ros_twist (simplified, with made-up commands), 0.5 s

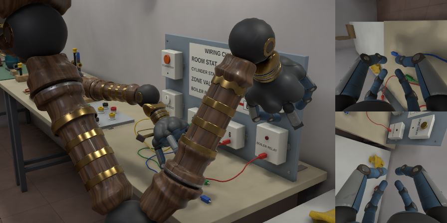R 563 -525 346, 72 23 -66, 66 -53 53, 38, tips 0 -29 179, 29 0 179, 0 28 179, -29 0 179. L 522 -211 87, 6 -75 -66, -74 40 -53, 38, tips 0 29 179, 29 0 179, 0 -29 179, -29 0 179. Base. Camera -176 -1100 632, 54 78 -30, 82 -57 -1

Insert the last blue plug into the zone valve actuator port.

right_twist: {linear: {x: 0.000, y: -0.001, z: 0.000}, angular: {x: 0.00, y: 0.00, z: 0.00}}
right_gripper: {position: 0.038}
right_thumb: {thumb_x: 0.000, thumb_y: 0.000, thumb_z: 0.000}
right_index: {index_x: 0.000, index_y: 0.000, index_z: 0.000}
right_middle: {middle_x: 0.000, middle_y: 0.000, middle_z: 0.000}
right_ring: {ring_x: 0.000, ring_y: 0.000, ring_z: 0.000}
left_twist: {linear: {x: 0.010, y: -0.103, z: -0.091}, angular: {x: 0.00, y: -0.01, z: -0.01}}
left_gripper: {position: 0.038}
left_thumb: {thumb_x: 0.000, thumb_y: 0.000, thumb_z: 0.000}
left_index: {index_x: 0.000, index_y: 0.000, index_z: 0.000}
left_middle: {middle_x: 0.000, middle_y: 0.000, middle_z: 0.000}
left_ring: {ring_x: 0.000, ring_y: 0.000, ring_z: 0.000}
cmd_vel: {linear: {x: 0.000, y: 0.000}, angular: {z: 0.000}}
